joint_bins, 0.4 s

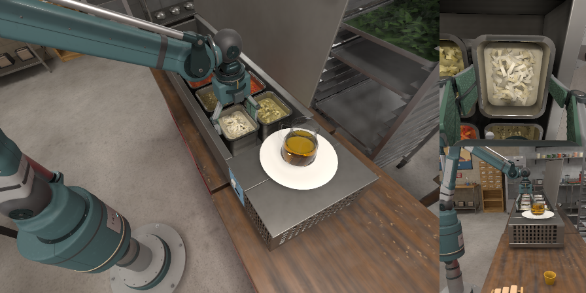R joints 4 19 122 0 90 86, 782 -53 178, 0 0 -100, -100 0 0, 130. Torso joints 191. Camera 552 -579 779, 17 59 -79, 90 -43 -13

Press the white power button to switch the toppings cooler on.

128 120 114 126 127 122 202 128
